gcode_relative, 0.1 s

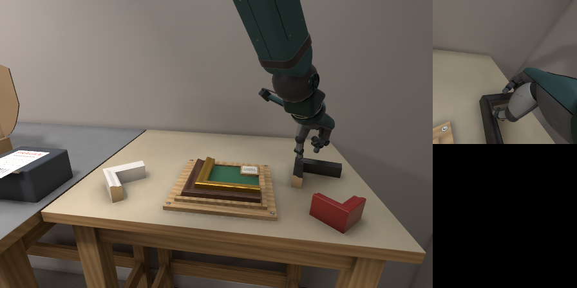R 693 -357 65, 24 7 -97, 69 -71 12, 25, tips 15 20 124, 16 75 125, 6 43 74. Camera 98 -302 296, 89 28 -36, 31 -95 2

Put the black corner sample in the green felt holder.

G91 G1 X-2.5 Y2.6 Z0.2 A4.3 B-0.8 C-5.1 S24.8
